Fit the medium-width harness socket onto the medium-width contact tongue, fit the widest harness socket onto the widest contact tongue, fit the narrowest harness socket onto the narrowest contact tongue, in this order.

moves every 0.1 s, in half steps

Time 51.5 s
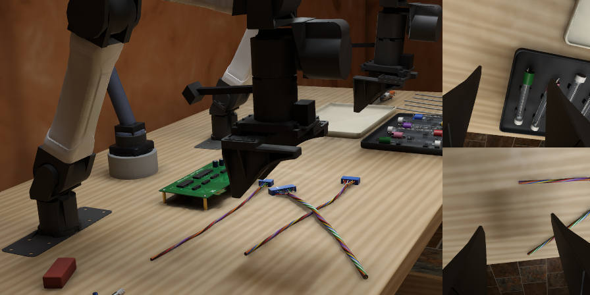C516 R504576463499600502546498589075 L571580594498600499545501589075

L500500500500500500473
L502506490498510499500
L503514473494526499500
L504516450489548495500
L505516422485570494500
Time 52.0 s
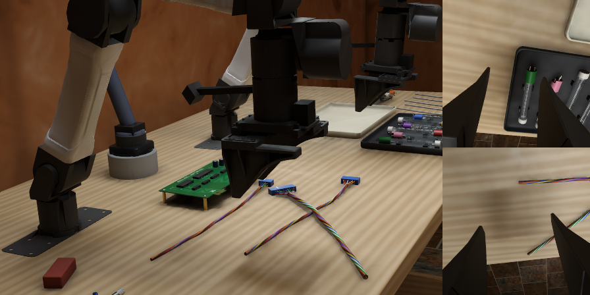C516 R504576463499600502546498589075 L571580592499600498552502585048

L499520395482590492500
L494526376480604491500
L492530366480610491500
L489532367480612491500
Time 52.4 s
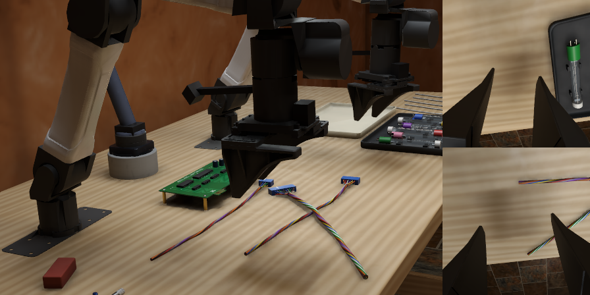C516 R504576463499600502546498589075 L568583577500600492583505555048

L488532366482612492500
L485532367482614492500
L481532366482616492500
L478534364482616492500
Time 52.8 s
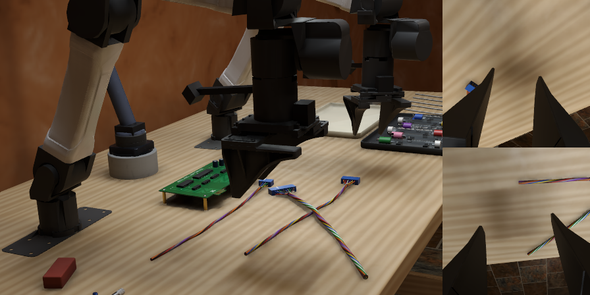C516 R504576463499600502546498589075 L564586560498599486600504509048

L473534375485612496500
L468532391489602500500
L471528411493584501500
L476524435497564503500
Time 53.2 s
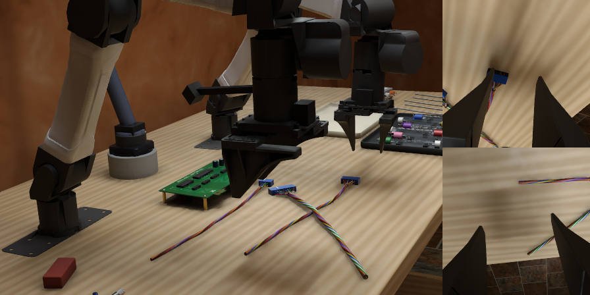C516 R504576463499600502546498589075 L560590544493598482594500466048

L481518459498544504500
L488514477
hold
L495510491
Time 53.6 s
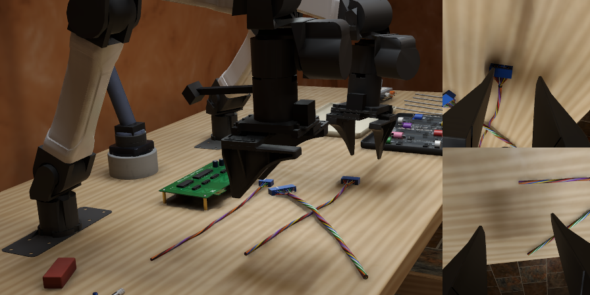C516 R504576463499600502546498589075 L559590541491598483589500454048

hold
L491506485495500502500
L486500477485492500500
L476504470478486499500
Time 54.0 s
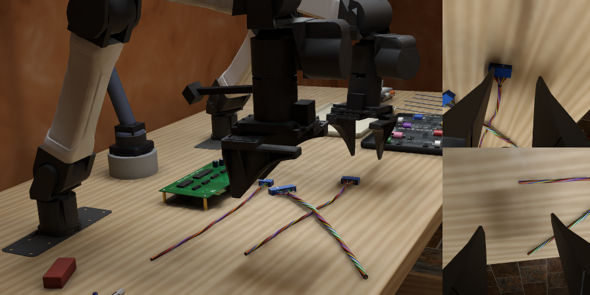C516 R504576463499600502546498589075 L559591540491598482589500455048

L463514469474482500500
L460512467472484499500
L465508465473488497500
L471518470480492500500
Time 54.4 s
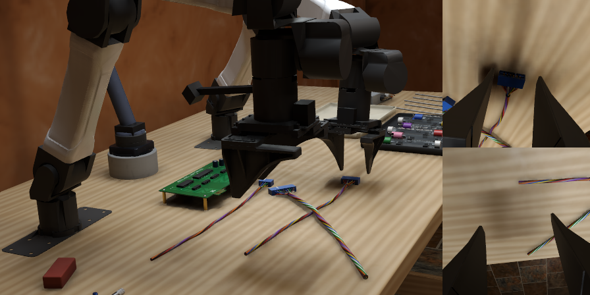C516 R504576463499600502546498589075 L554597540491597477592499460048

L477538482490494502500
L482542490498496506500
L485534496
L486526496
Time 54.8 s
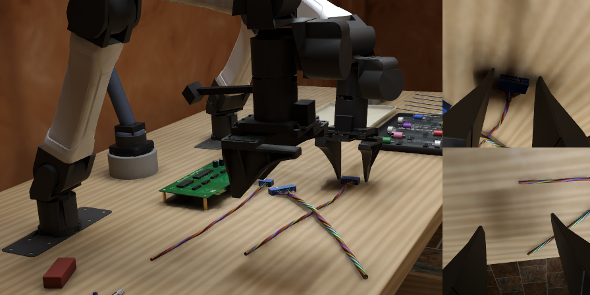C516 R504576463499600502546498589075 L552601539491596475592499462048

hold
hold
L486522496502500505460
L486522496502500505460
L482522501504500506467
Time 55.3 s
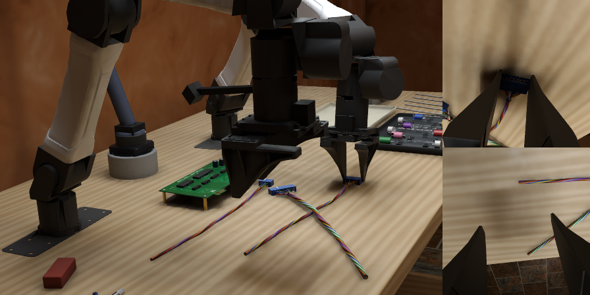C516 R504576463499600502546498589075 L553601539492596474592498462032

hold
hold
L484522502
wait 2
R500500500500500500485 L486486503500500504500
L487452501498498504500
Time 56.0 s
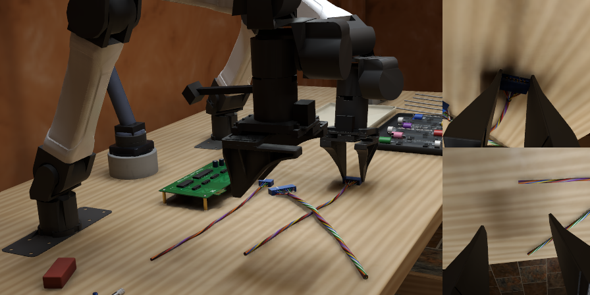C516 R504576463499600502546498589060 L553601539492596474592498462031

L483424499496494505500
R504500502501502498500 L481400494492488508500
R519496510503508484500 L485384478478472510500
R538490523508518466500 L487380470464456513500
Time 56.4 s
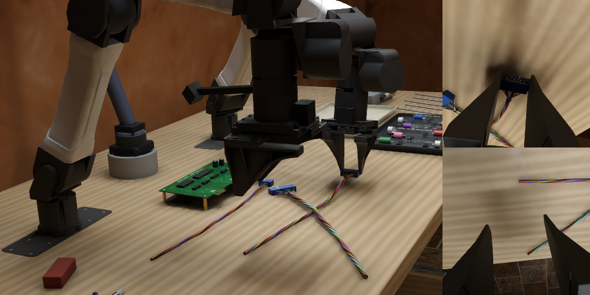C516 R504576463499600502546498589060 L552595539490596474594500465031

R557480540515532445500 L478384465451438523500
R569462558523542425500 L469392461440424533500
R576438576533548408500 L462408466435416546500
R579420590543550394500 L458420471433414556500
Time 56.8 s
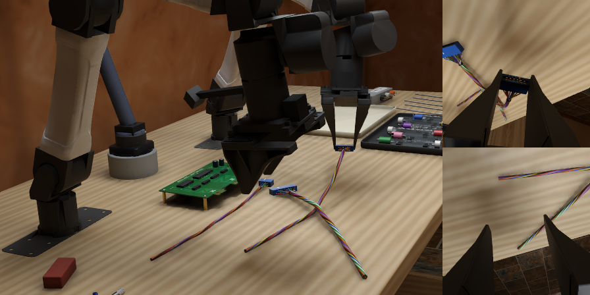C516 R508576470520598508556482581060 L548582536492588454599505491031

R574414606555546393500 L455424472431416564500
R572410618565536393500 L452418469429422570500
R568406631574520399500 L447406466425428579500
R565402639581504402500 L444396467423436584500
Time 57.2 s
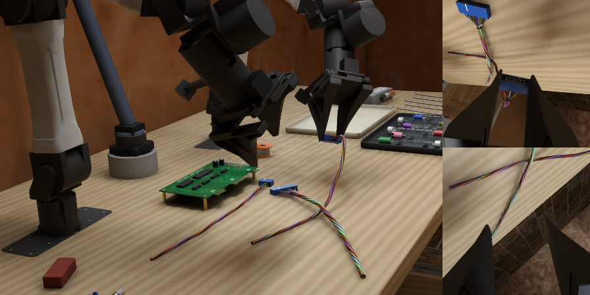C516 R513568485561577520553442561060 L542577537492572431592533523031

R556396644584488405500 L442390473422446591500
R546394648586472411500 L440388479425458594500
R531402650588456420500 L437384484428468597500
R519414649586442432500 L435384490432480599500
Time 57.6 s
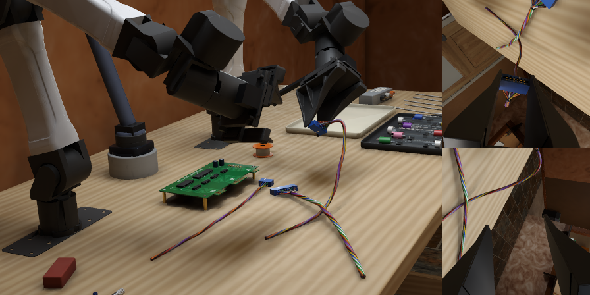C516 R518562504580540544526410534060 L534569536489546412563572529031

R507432640577436448500 L428398495441492603500
R500452628564434462500 L422414499449502604500
R497466603546444474500 L424426505458510597500
R498470575528458479500 L431442510466514585500
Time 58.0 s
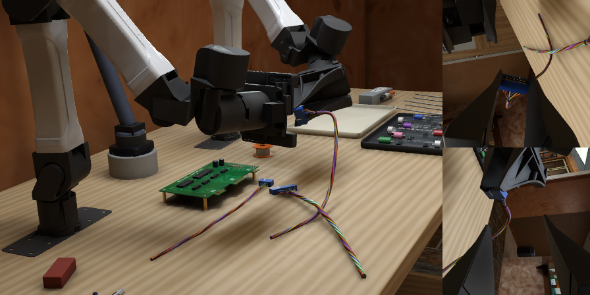C516 R522559522569509572507400506060 L524562536480519404523596514032

R497472547516472483500 L446466509478514567500
L457486510488514547500
L466490507494512530500
L476492505
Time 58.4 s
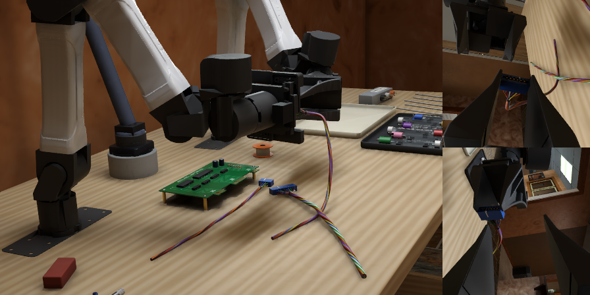C516 R521557527562501578502400500060 L519560537474506404497600507032

hold
hold
hold
hold
